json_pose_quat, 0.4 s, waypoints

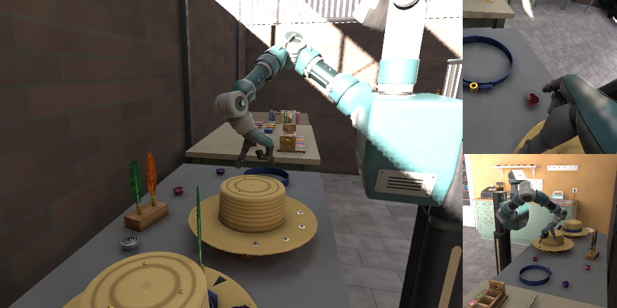R 389 -123 148, 11 -9 -99, -80 -60 -3, 72, tips 15 -12 123, 15 106 124, 6 44 75, -10 40 66, -22 39 60. Base. Camera 197 730 433, 29 -91 -28, -95 -31 0
{"arm": {"position": [0.389, -0.123, 0.148], "rotation": [0.017, 0.891, -0.448, 0.071], "gripper": 0.072, "thumb": [0.015, -0.012, 0.123], "index": [0.015, 0.106, 0.124], "middle": [0.006, 0.044, 0.075], "ring": [-0.010, 0.040, 0.066], "little": [-0.022, 0.039, 0.060]}, "base": [0.000, 0.000, 0.000]}

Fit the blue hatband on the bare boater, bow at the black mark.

{"arm": {"position": [0.402, -0.175, 0.117], "rotation": [0.061, 0.767, -0.632, 0.087], "ring": [-0.010, 0.041, 0.067], "little": [-0.021, 0.039, 0.060]}}
